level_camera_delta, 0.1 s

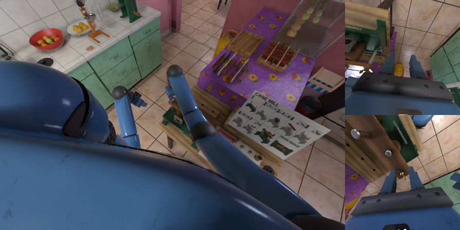R 10 673 456, 0 100 1, -89 0 -46, 36. L -199 717 455, 27 90 33, -77 1 63, 41. Base. Camera 1731, 0 89 45, 100 0 0

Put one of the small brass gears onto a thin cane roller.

R516496456501504500503 L500500499500500500500 B500500500
